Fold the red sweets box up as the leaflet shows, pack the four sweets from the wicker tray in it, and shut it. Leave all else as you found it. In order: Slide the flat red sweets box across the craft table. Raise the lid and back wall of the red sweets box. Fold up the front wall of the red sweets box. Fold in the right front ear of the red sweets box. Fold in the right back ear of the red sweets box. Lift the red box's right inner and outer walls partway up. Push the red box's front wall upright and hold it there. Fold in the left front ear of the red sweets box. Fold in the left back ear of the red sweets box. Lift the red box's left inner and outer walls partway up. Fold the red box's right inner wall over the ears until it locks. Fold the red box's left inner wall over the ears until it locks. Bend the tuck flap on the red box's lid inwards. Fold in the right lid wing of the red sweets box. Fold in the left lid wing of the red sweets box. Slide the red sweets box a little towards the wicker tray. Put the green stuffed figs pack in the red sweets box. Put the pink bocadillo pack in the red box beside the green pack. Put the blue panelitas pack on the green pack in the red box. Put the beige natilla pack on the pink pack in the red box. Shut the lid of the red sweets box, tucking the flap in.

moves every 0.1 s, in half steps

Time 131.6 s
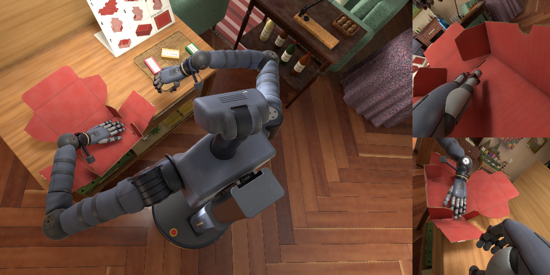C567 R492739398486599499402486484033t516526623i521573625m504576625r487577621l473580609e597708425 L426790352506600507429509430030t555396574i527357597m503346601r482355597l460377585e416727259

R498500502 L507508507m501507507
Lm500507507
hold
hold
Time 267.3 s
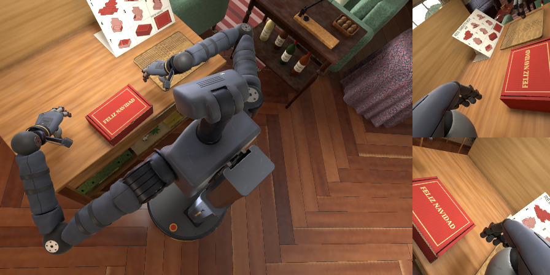C567 R480737403500600500407500538086t515496624i521597625m504597625r487598622l473596606e566697445 L400737345501599514496514401090t515506624i521401625m504401625r488400622l472401605e418729248

done
